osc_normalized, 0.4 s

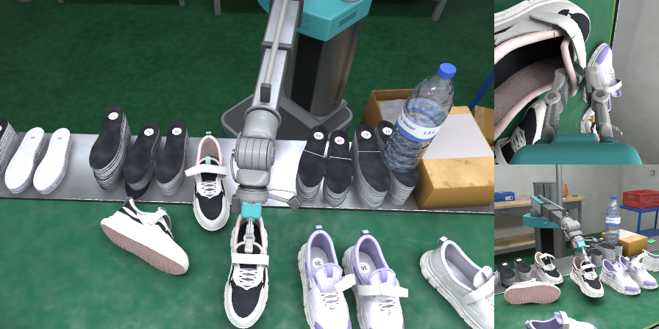R 847 611 961, 54 49 -69, 49 48 73, 15. Camera 1086 860 1732, -40 -43 -81, -73 68 0

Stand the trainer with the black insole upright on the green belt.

[-0.001, 0.003, -0.184, 0.000, 0.000, 0.000, 1.00]
